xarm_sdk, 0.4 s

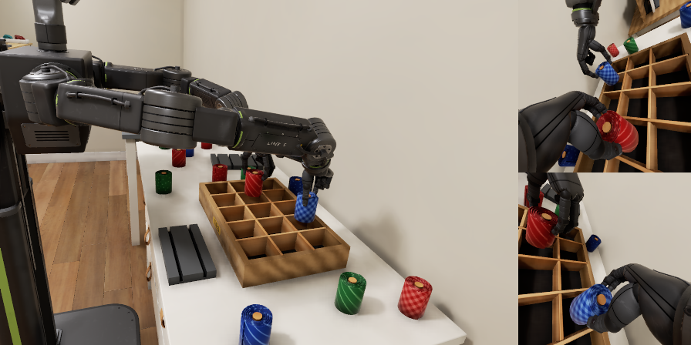R 629 -351 133, 0 1 -100, 70 72 1, 46, tips 13 9 104, 20 68 105, 5 66 105, -8 35 47, -18 35 43. L 547 -189 134, 0 1 -100, -71 70 1, 46, tips 13 -9 105, 20 -68 106, 5 -67 105, -8 -35 47, -18 -35 43. Base. Camera 206 -1014 488, 36 86 -36, 93 -36 9
right.set_servo_cartesian([629.4, -351.4, 132.6, 179.6, -0.7, 135.8])
right.set_gripper_position(482)
right.move_thumb(12.7, 8.6, 104.5)
right.move_index(20.1, 67.6, 105.2)
right.move_middle(5.4, 66.2, 105.1)
right.move_ring(-8.0, 35.2, 47.3)
right.move_little(-18.2, 34.6, 43.1)
left.set_servo_cartesian([547.3, -188.8, 134.0, 179.6, 0.0, -134.5])
left.set_gripper_position(481)
left.move_thumb(12.7, -9.0, 104.6)
left.move_index(20.5, -67.6, 105.5)
left.move_middle(5.0, -66.7, 105.3)
left.move_ring(-8.1, -35.3, 47.1)
left.move_little(-18.2, -34.6, 43.0)
base.move(0.0, 0.0, 0.0)

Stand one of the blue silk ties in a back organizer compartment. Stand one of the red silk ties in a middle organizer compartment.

right.set_servo_cartesian([630.3, -352.1, 128.6, 179.8, -0.3, 135.7])
right.set_gripper_position(326)
right.move_thumb(14.6, 36.8, 98.4)
right.move_index(18.3, 52.3, 102.4)
right.move_middle(5.3, 53.0, 101.9)
right.move_ring(-8.1, 34.9, 47.4)
right.move_little(-17.9, 34.7, 43.1)
left.set_servo_cartesian([548.1, -188.7, 128.5, 180.0, 0.2, -134.4])
left.set_gripper_position(324)
left.move_thumb(14.4, -37.0, 98.5)
left.move_index(18.9, -52.5, 103.3)
left.move_middle(4.5, -52.3, 101.2)
left.move_ring(-8.2, -35.0, 47.3)
left.move_little(-17.7, -34.1, 43.4)
base.move(-0.1, 0.1, 0.0)
